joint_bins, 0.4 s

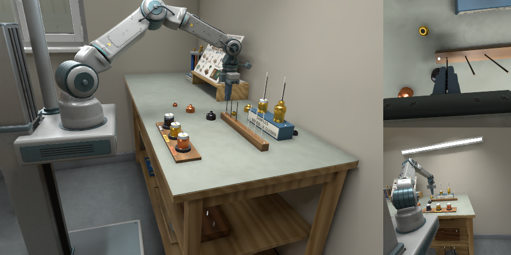R joints -30 51 -35 74 30 65 -11, 673 111 113, 0 0 -100, 6 -100 0, 2. Torso joints 551. Base. Camera 215 -931 432, 25 89 -39, 97 -26 2

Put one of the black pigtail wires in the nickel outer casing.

119 110 118 145 125 132 124 0 129 128 128 128
